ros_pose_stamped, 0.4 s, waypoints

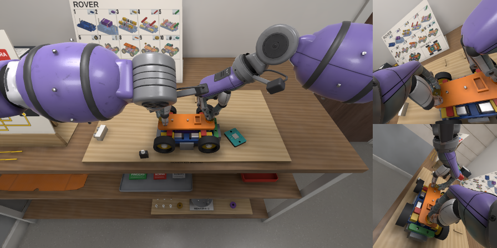R 502 -66 910, 0 0 -100, 17 99 0, 0, tips 16 43 124, 24 49 125, 5 47 124, -10 42 57. L 501 67 899, 0 0 -100, -95 -31 0, 16, tips 18 -29 124, 24 -60 126, 7 -60 125, -10 -41 57. Base. Head 0 50. Camera 177 0 1255, 64 0 -77, 0 -100 0
right_pose: {position: {x: 0.5020, y: -0.0661, z: 0.9099}, orientation: {x: 0.084, y: 0.997, z: 0.001, w: 0.001}}
right_gripper: {position: 0.0000}
right_thumb: {thumb_x: 0.0156, thumb_y: 0.0429, thumb_z: 0.1239}
right_index: {index_x: 0.0238, index_y: 0.0493, index_z: 0.1250}
right_middle: {middle_x: 0.0054, middle_y: 0.0472, middle_z: 0.1240}
right_ring: {ring_x: -0.0104, ring_y: 0.0424, ring_z: 0.0569}
left_pose: {position: {x: 0.5012, y: 0.0670, z: 0.8988}, orientation: {x: -0.808, y: 0.589, z: 0.000, w: 0.001}}
left_gripper: {position: 0.0155}
left_thumb: {thumb_x: 0.0176, thumb_y: -0.0291, thumb_z: 0.1244}
left_index: {index_x: 0.0244, index_y: -0.0595, index_z: 0.1257}
left_middle: {middle_x: 0.0071, middle_y: -0.0598, middle_z: 0.1252}
left_ring: {ring_x: -0.0096, ring_y: -0.0414, ring_z: 0.0571}
base: {forward: 0.0000, left: 0.0000, turn_left: 0.000}
head: {pan: 0.001, tilt: 0.874}

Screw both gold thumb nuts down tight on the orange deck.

right_pose: {position: {x: 0.5019, y: -0.0653, z: 0.8971}, orientation: {x: 0.083, y: 0.997, z: 0.000, w: -0.002}}
right_thumb: {thumb_x: 0.0173, thumb_y: 0.0597, thumb_z: 0.1170}
right_index: {index_x: 0.0214, index_y: 0.0425, index_z: 0.1221}
right_middle: {middle_x: 0.0052, middle_y: 0.0422, middle_z: 0.1213}
right_ring: {ring_x: -0.0104, ring_y: 0.0417, ring_z: 0.0574}
left_pose: {position: {x: 0.5019, y: 0.0662, z: 0.8978}, orientation: {x: -0.751, y: 0.661, z: 0.003, w: -0.001}}
left_gripper: {position: 0.0000}
left_thumb: {thumb_x: 0.0187, thumb_y: -0.0633, thumb_z: 0.1093}
left_index: {index_x: 0.0207, index_y: -0.0416, index_z: 0.1186}
left_middle: {middle_x: 0.0055, middle_y: -0.0440, middle_z: 0.1174}
left_ring: {ring_x: -0.0106, ring_y: -0.0422, ring_z: 0.0565}
base: {forward: -0.0001, left: -0.0001, turn_left: 0.000}
